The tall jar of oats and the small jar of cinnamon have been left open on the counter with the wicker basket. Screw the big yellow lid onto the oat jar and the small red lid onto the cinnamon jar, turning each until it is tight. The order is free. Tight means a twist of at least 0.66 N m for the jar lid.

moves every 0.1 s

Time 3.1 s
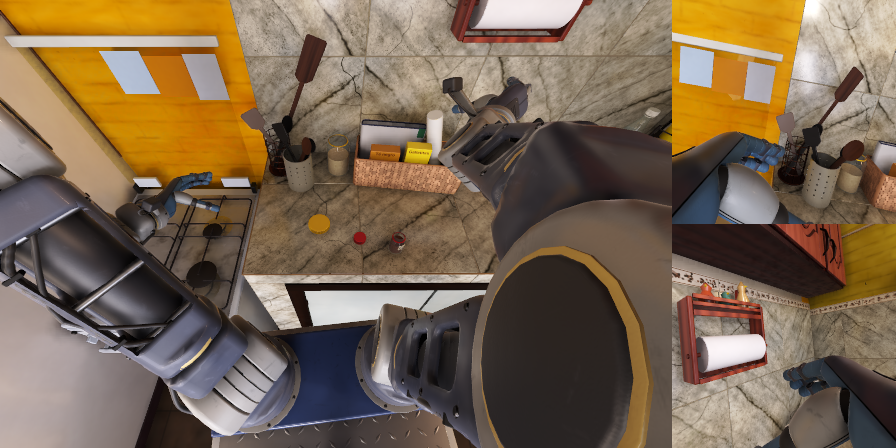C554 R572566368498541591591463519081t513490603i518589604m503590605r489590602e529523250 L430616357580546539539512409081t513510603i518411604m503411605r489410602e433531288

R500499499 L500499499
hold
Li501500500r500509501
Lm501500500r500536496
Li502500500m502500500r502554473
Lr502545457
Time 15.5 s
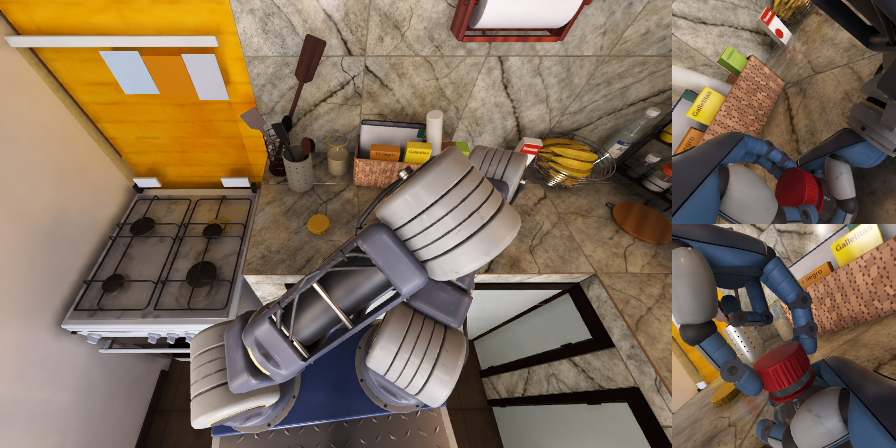C554 R543677358402519498498500600010t513523603i518550604m503542604r489547601e580592345 L552664358499600500448500414033t513485604i520440605m505439605r491465547e529552289

hold
hold
L499500499500510500500
L499500498500522500500
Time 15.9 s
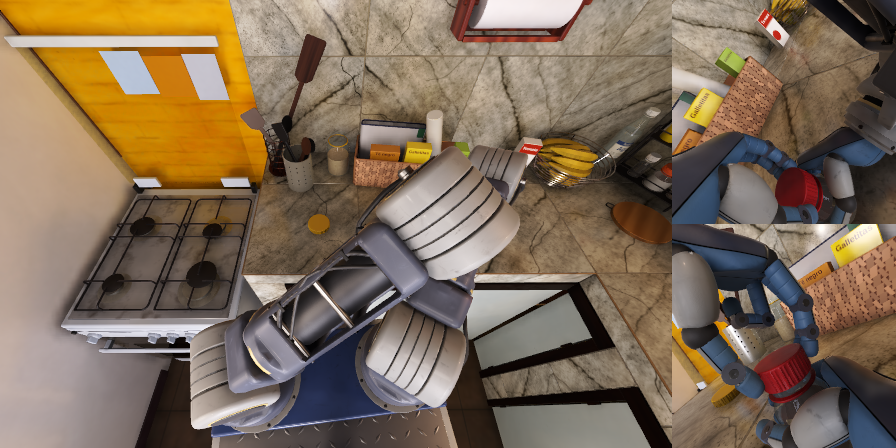C554 R543677358402519498498500600010t513523603i518549604m503542604r489547601e580592345 L552665358499600500443500418033t513485604i520440605m505439605r491465547e529552291

L499500498500533500500
L500500498500540500500t500483497r500499500
L500500499500546499500
L500500499500550499500e491512530
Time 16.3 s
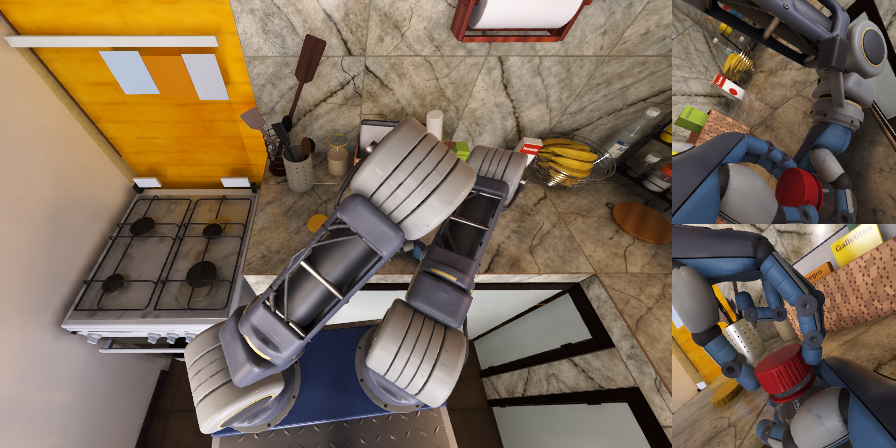C554 R543677358402519498498500600010t513523603i518549604m503542604r489547601e580592345 L552665358500600501408500462033t513486604i520440605m505439605r491464547e522553303

L499500498500551500500
L499500498500552501500
L499500499500552500500e503523522
L499500499499551500500
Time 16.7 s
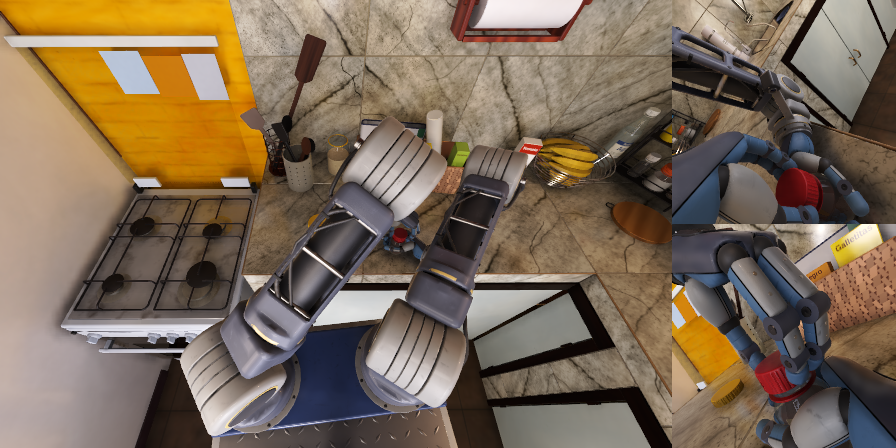C554 R543677358402519498498500600010t513523603i518549604m503542604r489547601e580592345 L552665358500600501407500537033t513486605i520441605m505439605r491464547e522560313

L499500499500551501500e508527516
L499500499500551500500
L499500499500551500500e511527509
L499500499500551500500
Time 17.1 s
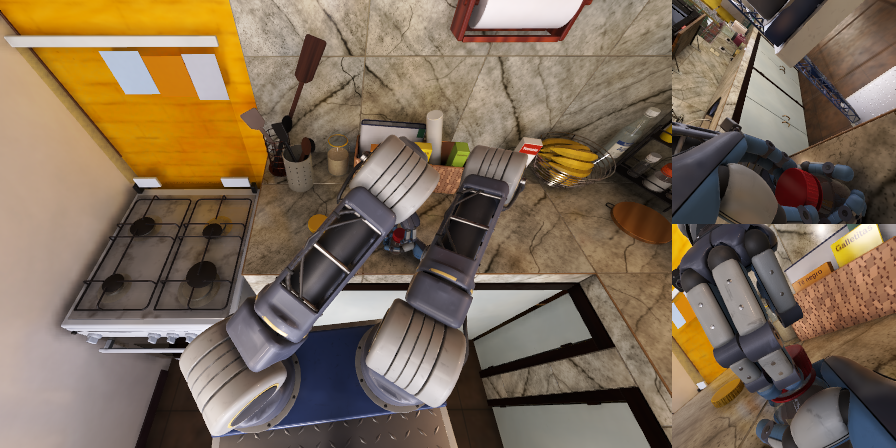C554 R543677358402519498498500600010t513523603i518549604m503542604r489547601e580592345 L551665358501600500459500591033t513486605i520441605m505439605r491464547e525572319

L500500499500548500500
L500500499500544500500e503514505
L500500499501536500500e498506506
R499499499500500500500 L500500499501527500500t500486497i500506499m500506498e495502506
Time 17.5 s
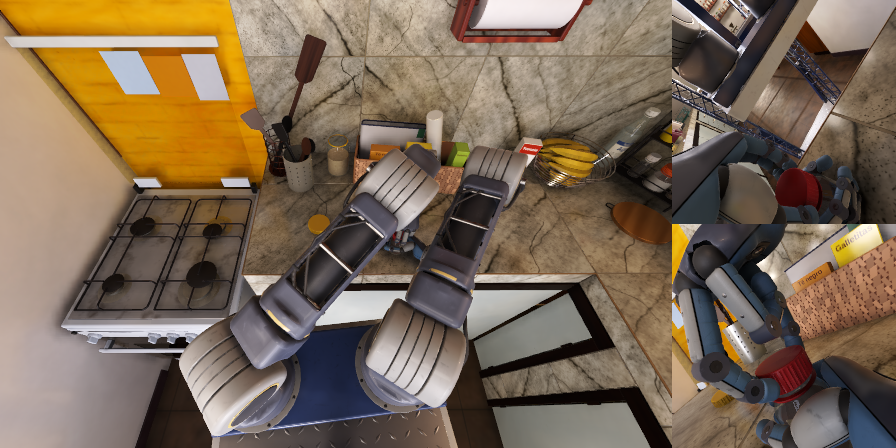C554 R543677358402519498498500600010t513523603i518549604m503542604r489547601e580592345 L551665358500600499518501598033t513486605i520441605m505439605r491464547e527578321

Rt499512497i499497499m501499499r501495498 L500500499501515500500t500495500i500502500m500502500
Lt500501500i500499500m500499500
Lt500504500i499497500m500497500
Rm500501500 Lt500505500i499495500m500495500
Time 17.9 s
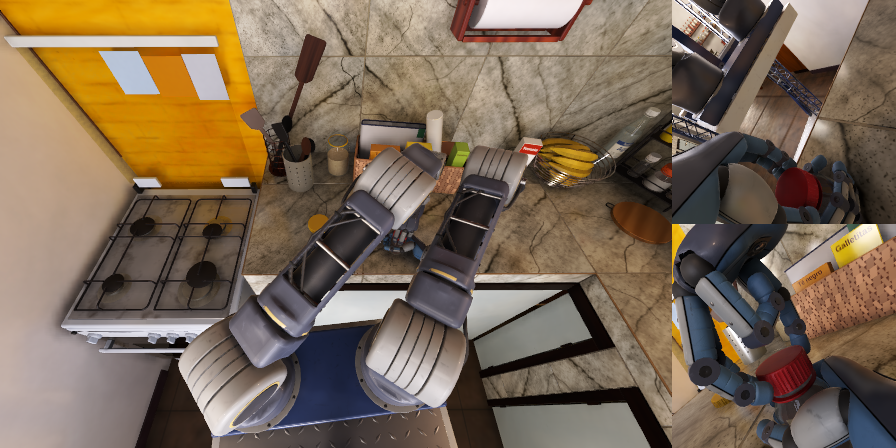C554 R543677358402518498498500600009t512524603i517549603m504542603r489546601e580592345 L551665358500600500536500593037t513488605i520439605m505437605r491464547e526578322

Lt500511500i500486500m500487500r500501504
Lt500507500i500488500m500490500
Li500492500r500501504
Li500498500r500501504
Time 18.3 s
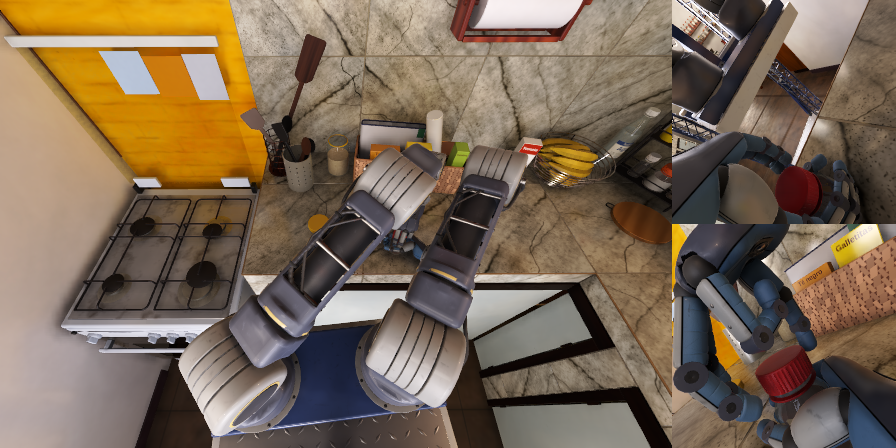C554 R543677358402519498498500600010t512524603i517549603m504543604r489546601e580592345 L551665358500600500536500593056t513496605i520427605m505427605r491465550e526578322

Lt500499500r500501504
L499498499500498500500
L499499499500487500500r500501502e488496509
L499499499500475500500
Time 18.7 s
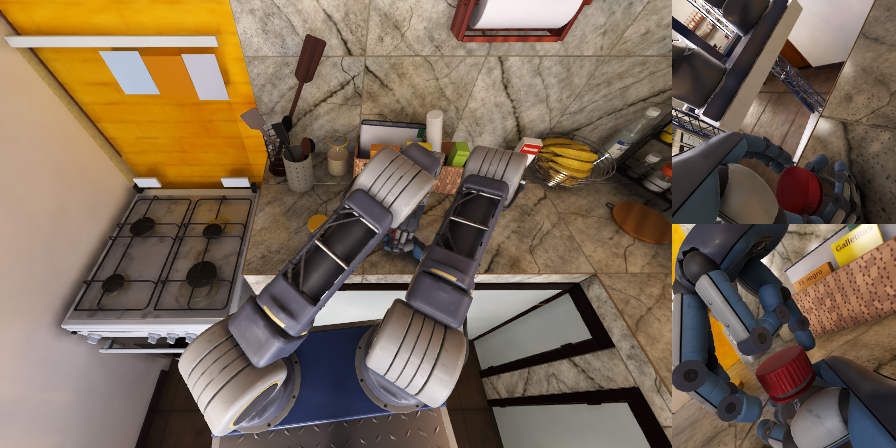C554 R543677358402519498498500600010t513524603i517549603m504543604r489546601e580592345 L551665358500600500528500596056t513495605i520426605m505426605r491466555e524577323

L499499499500463500500
L500499498500455500500
L499499499500452499500
L500498499500451499500e484475496
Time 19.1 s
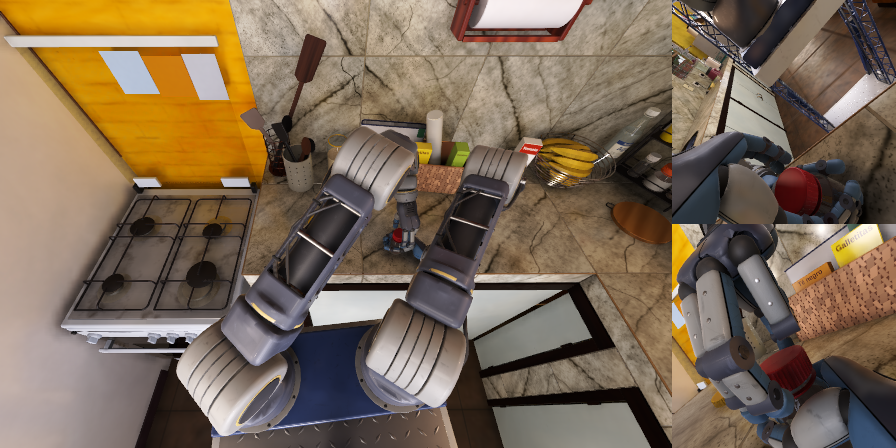C554 R543677358402519498498500600010t512524603i517549603m504543604r489546601e580592345 L551665358500600500475500597056t513495605i520426605m505426605r491467555e516570326

L500498499500450500500
L499499499500451500500
L499499500500451499500e488475488
L500498499501451500500
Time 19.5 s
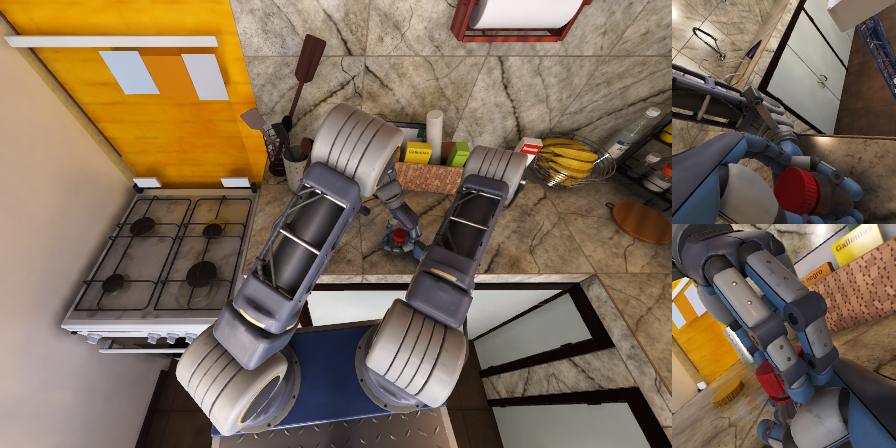C554 R543677358402519498498500600010t512524603i517549603m504543604r489546601e580592345 L551665358500600500411500546056t513495605i520426605m505426605r491467555e510558322

L500498499501451500500e495478482
Rt501511498i500497500m500499500 L500499499500451499500
L500499500500454500500e502485481
L499499499500457501500e516490474
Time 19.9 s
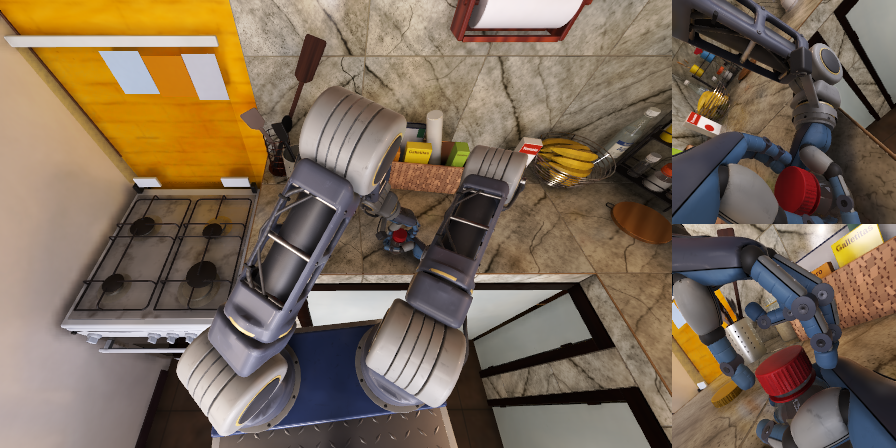C554 R543677358402519498498500600011t513523603i517550604m504543604r489546601e580592345 L551665358500600500403500476056t513495605i520426605m505426605r491467555e509550314

L500499499501458500500e531496464
L500499499501458500500i500501500m500501500
L500499500501462500500t500496500i500504500m500505500
L500498500501470500500e530508466
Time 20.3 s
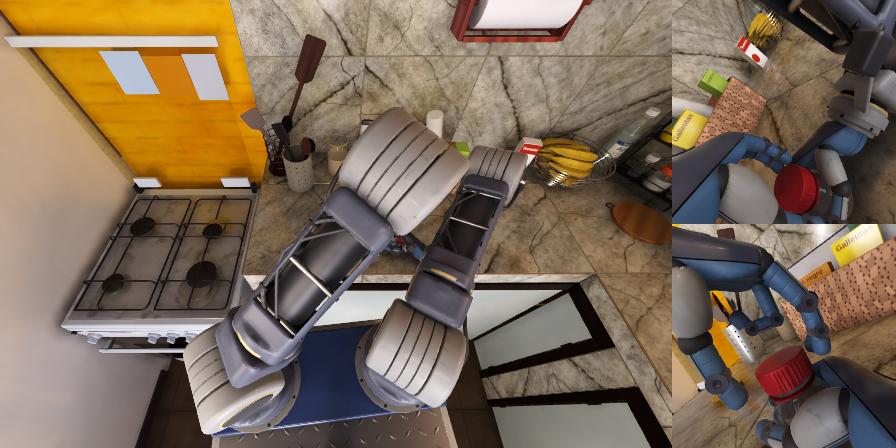C554 R543677358402519498498500600011t513523603i517550604m504542604r490546601e580592345 L551665358499600500434499425054t513494605i520427605m505427605r491467555e522549298

L501498500501481499500i500505500m500505500
Lt500496500i500505500m500505500
L500499499500498500500t500496500i500505500m500505500
Lt500496500i500505500m500505500
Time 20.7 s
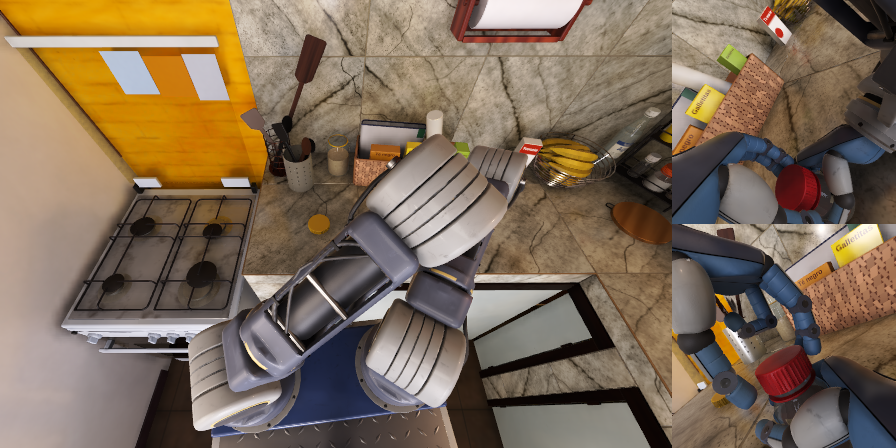C554 R543677358402519498498500600011t513523603i517550604m504542604r490546601e580592345 L551665358500600500448500414043t513489605i520433605m505434605r491467555e527551292

Ri500495498m500501500 Lt500496500i500505500m500505500
Lt500496500i500505500m500500499
Lt500496500i500501500m500499500
Rt499513497i500498500m500500501 Lt500495500i500499500
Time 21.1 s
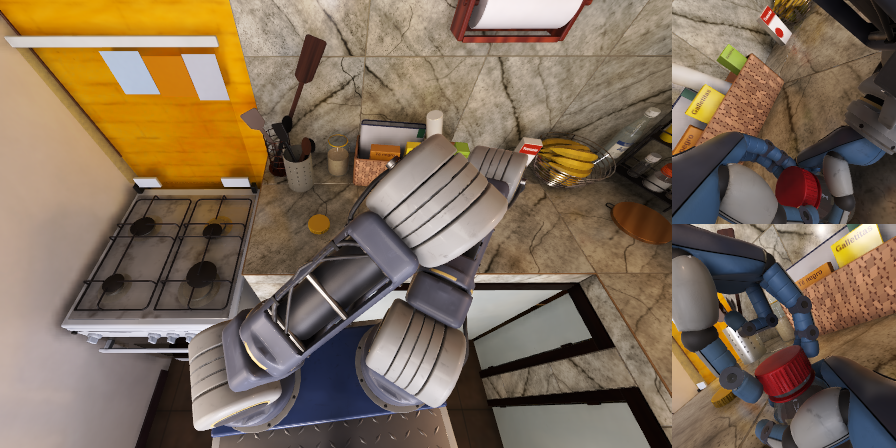C554 R543677358402519498498500600011t513523603i517549603m504543604r490546601e580592345 L552665358500600500448500414037t513486605i520437606m505435605r491467555e527551292

Rt501523492i500493498m500495498r501494497 Lt500499500i500502500m500501500
Rt503535483i499485493m500491495r501492496 Lt501489498i499509499m500507499r500499499
Ri499483492 L499499500501505500500t501479494i499515497m500512497r500500497e500501502
L499500499500514500500t503470490i498519495m499516495
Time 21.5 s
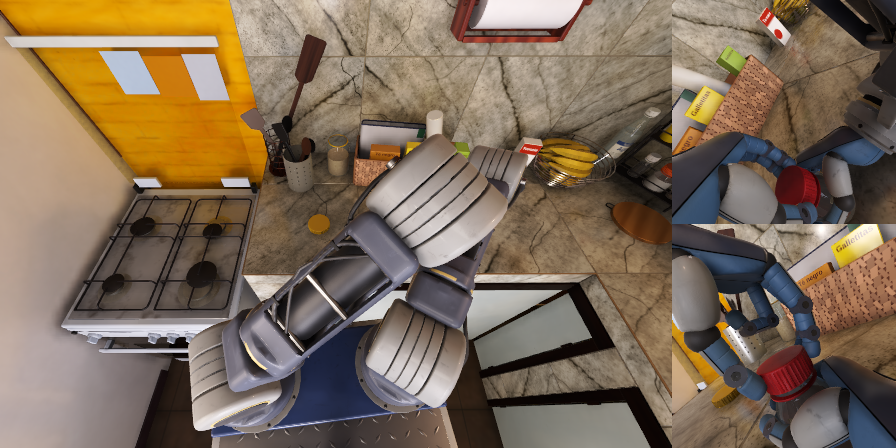C554 R543677358402519498498500600001t514528601i515546601m503539601r490544599e580592345 L552665358500600500446500416034t513483604i520437606m506436605r491466554e527551292

Rt502529487i502488496m501496498 L499500499500524500500t503468488i498520494m499517494r500500498
L499499499500533500500t504465485i497522493m499519493r500500498
L499499499500539500500t504462482i498523492m500520492r500500498
L499499499500543500500r500500498e482505530
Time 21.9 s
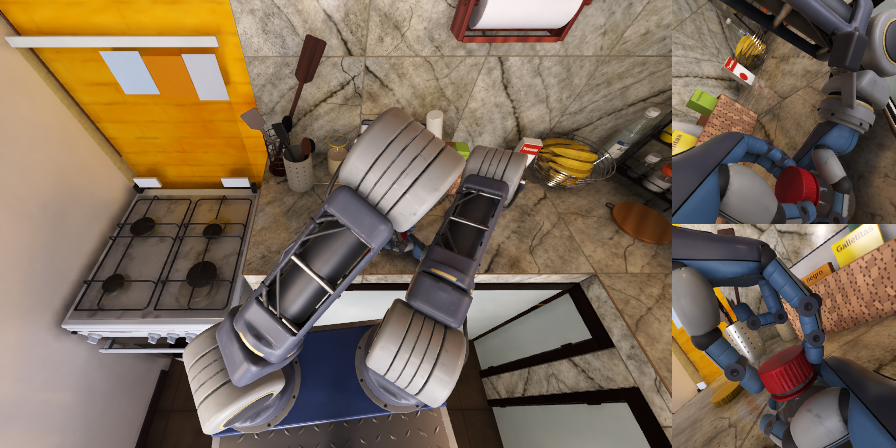C554 R543677358402519498498500600002t514528601i517546602m503539601r490543599e580592345 L552665358500600500415500448032t513482604i520438605m505437605r491466551e519550304

R500500499 L500499499500546500500i498522493r500500498
L500499499500546500500r500499498
L499499499499546500500e500518520
L498499498499546500500
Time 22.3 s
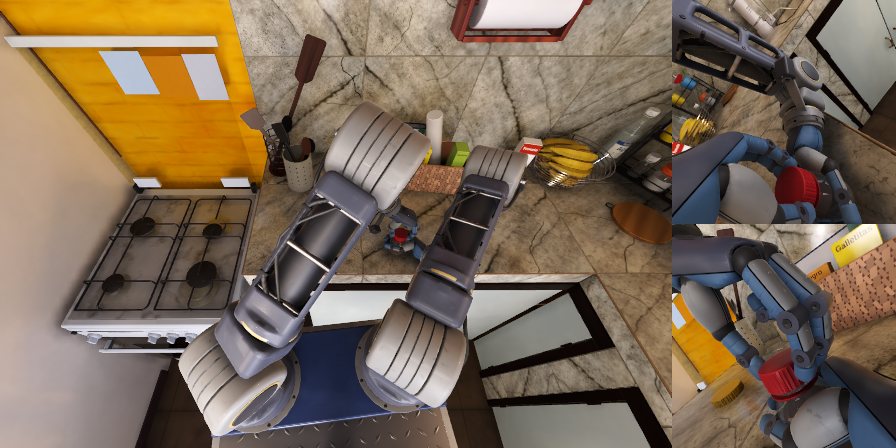C554 R543677358402518498498500600002t514528601i517545602m503539601r490543599e580592345 L552665358500600501401500514032t512482604i521439605m506437605r491466549e516556314

L499499498500545500500t506461482r500499498
L499499499500545500500e508522514
L499499499500541501500
L499499498500534501500
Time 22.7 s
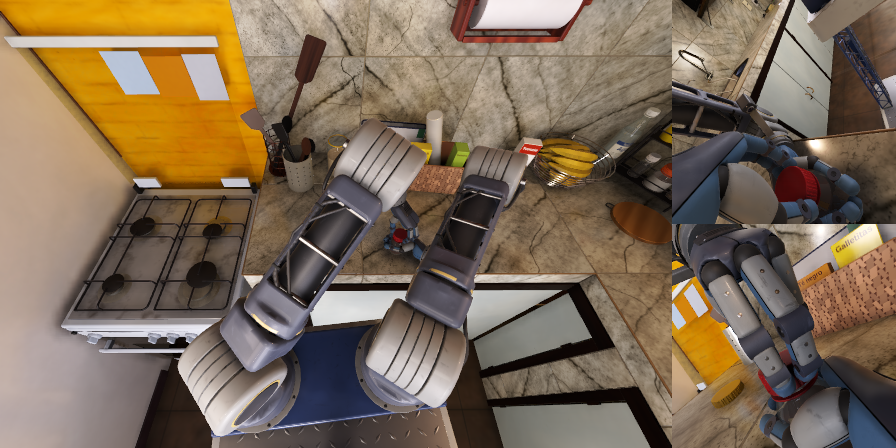C554 R543677358402518498498500600002t514528601i517545602m503539601r490543599e580593345 L552665358501600500430500571031t517483604i521439605m505438604r491465547e519565320

Ri500489496m501495497r501495498 L499499498500528501500t500461482m500517494r500499499
L499499498500524500500
L498499498500521500500t493461482m501515495e507511500
L498499498501519501500t490461482m501514495
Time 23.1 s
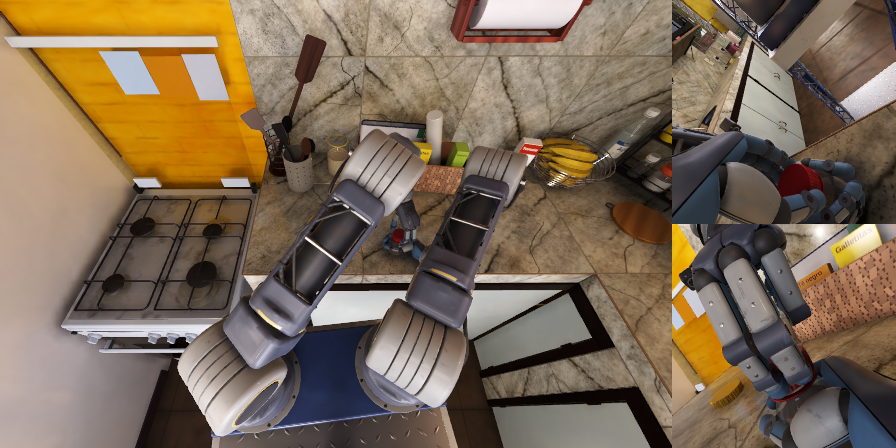C554 R542677358402519500499499600001t514528601i519545602m503538601r490544599e580593345 L552666358501600500457501590029t526482604i520439605m504441604r491464546e521571322

L498499498501518501500t487462482i498522493
Rt501530486i498491497 L498499498500517501500
L497499498500516501500t487462482m502515494
L497499498501515501500t485462482
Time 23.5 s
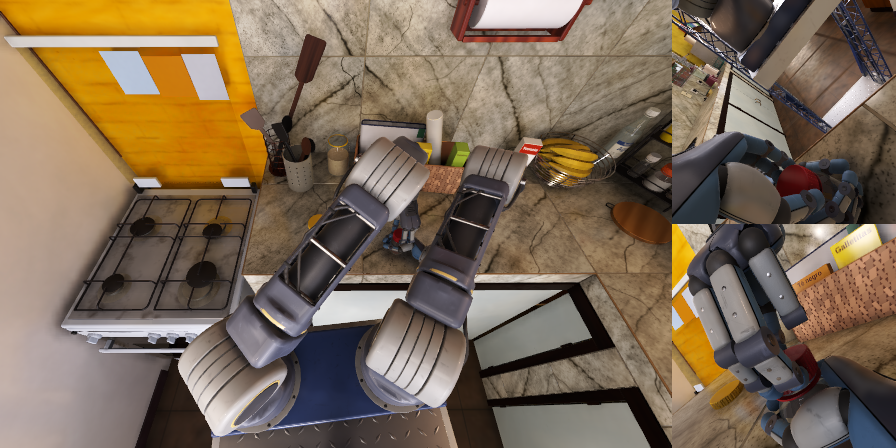C554 R542677358402519500500499600000t513530601i518543602m503536599r490543599e580592345 L552665358501600499482501598028t525481604i519439605m503440604r491464546e523574323

L498499498501512501500
Rt501527487i499491495m501498499 Lt487464482i498518494m501517493
hold
Lt491466483i499511496m501519493
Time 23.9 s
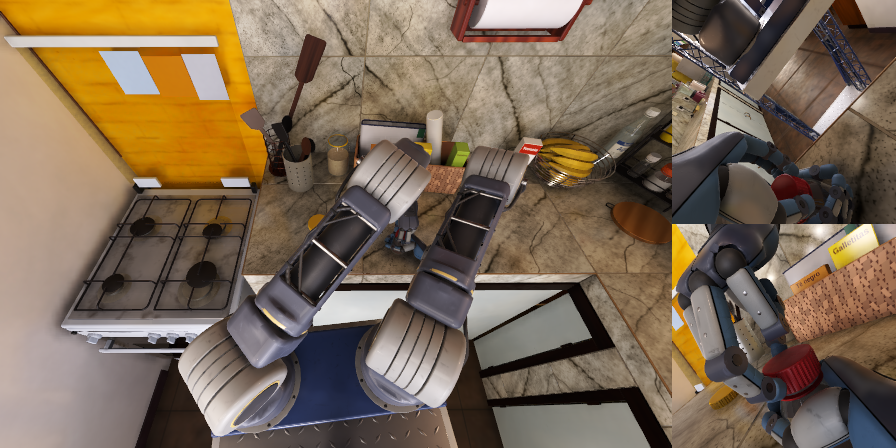C554 R544677358402518499499500600000t513531600i517542600m504536600r490543599e581592345 L551666358500600500492500600023t515478603i519448603m504438605r491464546e523575323

Rt501526488i500494498m500499500 L503498498
L503498498500505499500t493467484i499508497m501521492
L503498498500511499500
L503498497501515499500
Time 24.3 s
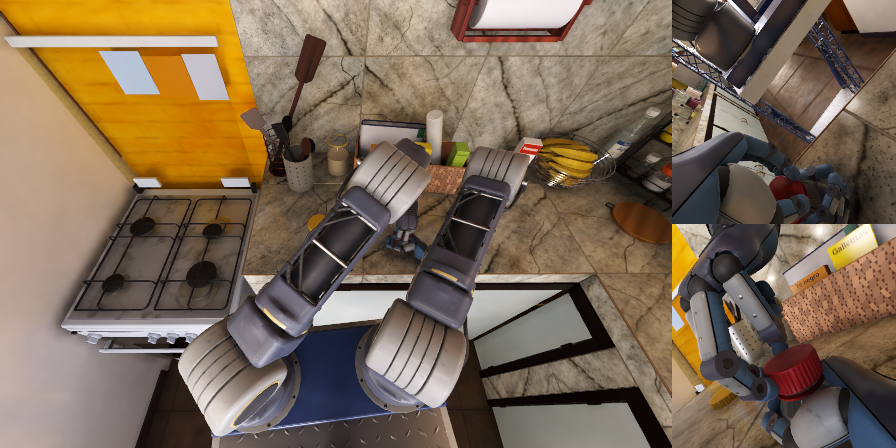C554 R544677358402518499499499600000t513531600i517543601m505537600r490543599e581593344 L550665359500600500499500600016t512475603i519453601m507438605r491464546e524576323

L504498496500516499500t497466483i499506499m497526490
L505498496500516499500
L505498496500516499500m499526489e501503501
Rm500498498r500495497 L505499495500512499500t496469484i499508497m504530486e499501502
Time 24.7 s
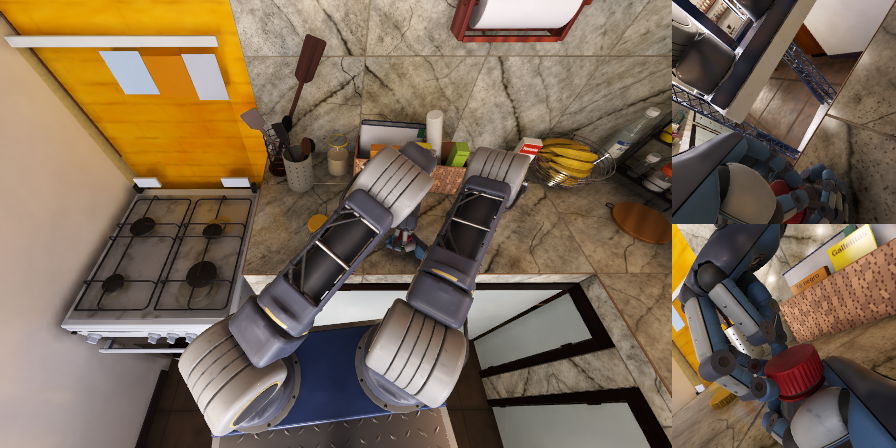C554 R544677358402518499499499600000t513531600i517543601m505537600r490543599e581593344 L550665359500600500522500597010t514471603i518458601m500439605r491464546e525578323

L505499495500506499500t494469483i499508497e499500501
Lt504467480i499508497m498523490e501500499
Rt504528486i500490496m499499501r500502502 Lt504469481
Li496509496m497516493
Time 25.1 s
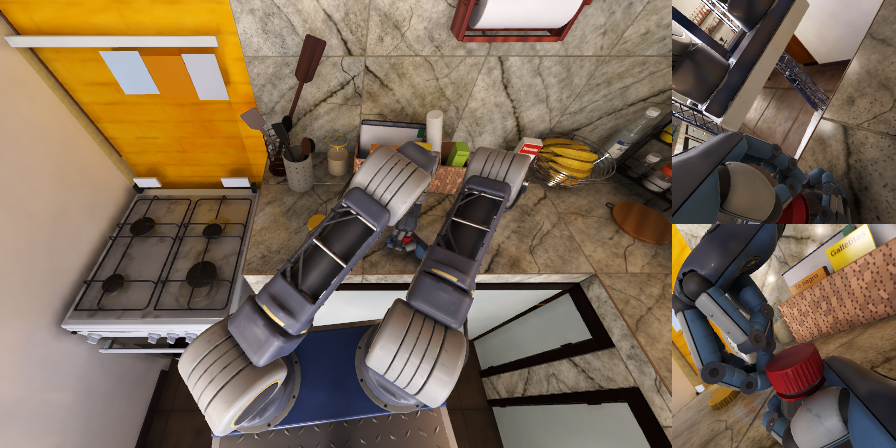C554 R545677358402518499499499600000t514532600i517543601m505537600r490543598e581592344 L550665358499600500528501596000t515455597i522459602m508451602r491464546e524577323

L498499500500500500500t502481488i494510496m496516493
Rt502526487m500497498r501497499 Li495513494m496517492
Lt505480486i498516492m497517492
hold
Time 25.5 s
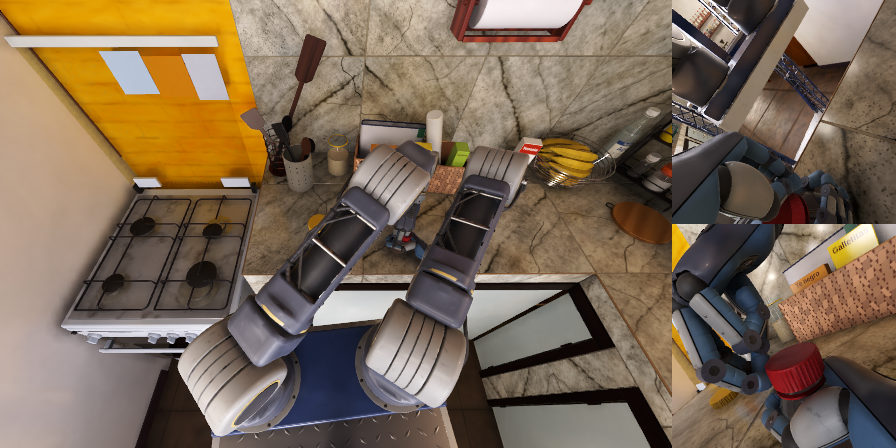C554 R544677359402518498498500600000t515532600i519543601m505537601r490546600e581592345 L549665358499600499528501596000t510455598i516459603m504451603r491464546e524577323

hold
Li497511494
Lt505480486i496512494m498519491
Rt501525487m499498499r500496498 L499499499500500500500t504480485i497512494m498519490
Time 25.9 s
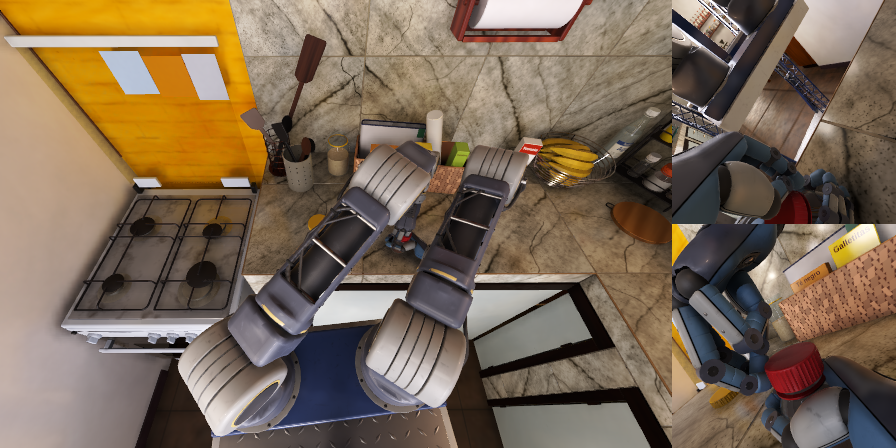C554 R544677359402519498498500600000t516532600i519543601m505537600r490546600e580592345 L549665358499600499528501596000t513454598i519460602m506451604r491464546e524577323

hold
Lt504480484i498513494m498519490
Lt504480484
Rt500524488m500497498 Lt504480483
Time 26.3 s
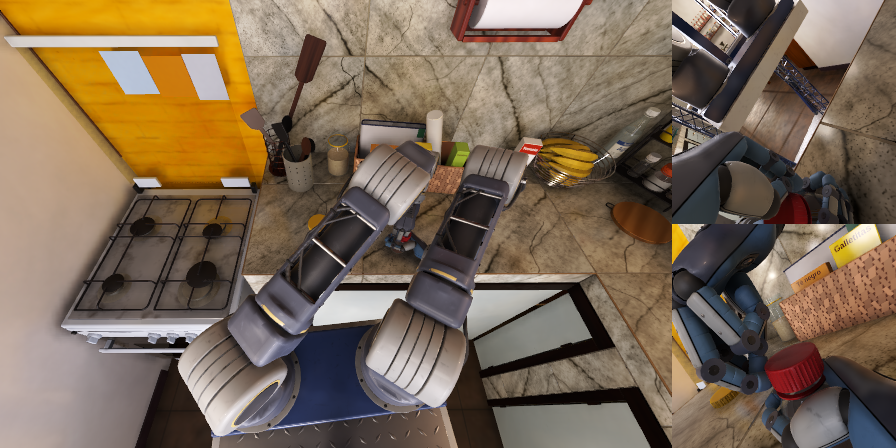C554 R544677359402519498498500600000t515532600i519543601m504537600r490545599e580592345 L548665358498600499529502596000t512454598i517460603m505453604r491464546e524577323

Lt503484487i501510496m499514493r500500501
Lt501506498i504494503m499498499r500501504
Lt499532504i506472506m499478502r500502506
Lt499543504i506465505m498471502r500501506
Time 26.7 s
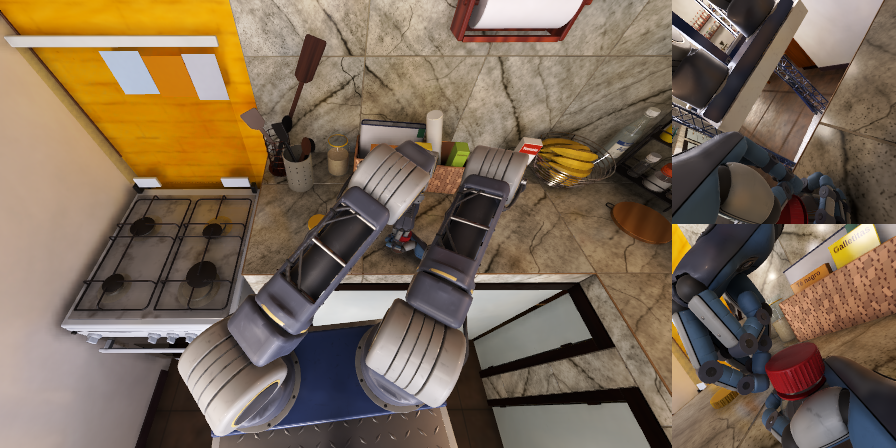C554 R544677358402518498498500600000t515532600i519542601m503536600r490545599e580592345 L548665358498600499529502596000t509457597i516461604m507451604r491464549e524577323

Lt498543503i506466501m499475501r500501505
Lt497535499i503483498m499487499r500501504
Lt501515499i501490499
Rt501524489i497490495m501496498 Lt502502501
